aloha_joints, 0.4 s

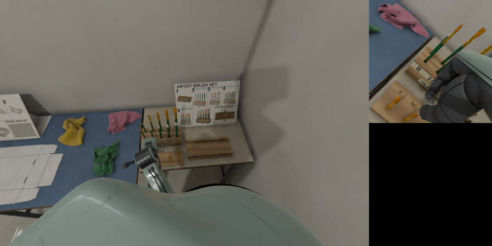R joints -73 -5 117 -15 -78 20, 247 419 877, 4 -2 -100, 63 77 1, 4, tips 19 40 148, 21 73 150, 8 52 89, -13 48 80. Torso joints 707. Base. Head 40 54. Camera 86 46 1677, 45 37 -81, 64 -77 0
[-1.276, -0.094, 2.049, -0.269, -1.355, 0.353, 0.03, 0.019, 0.040, 0.148, 0.021, 0.073, 0.150, 0.008, 0.052, 0.089, -0.013, 0.048, 0.080, 0.707, 0.000, 0.000, 0.000, 0.692, 0.951]

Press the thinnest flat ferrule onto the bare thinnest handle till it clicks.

[-1.267, -0.141, 2.042, -0.247, -1.292, 0.327, 0.03, 0.019, 0.039, 0.148, 0.021, 0.072, 0.150, 0.008, 0.052, 0.089, -0.013, 0.048, 0.080, 0.707, 0.000, 0.000, 0.000, 0.690, 0.951]
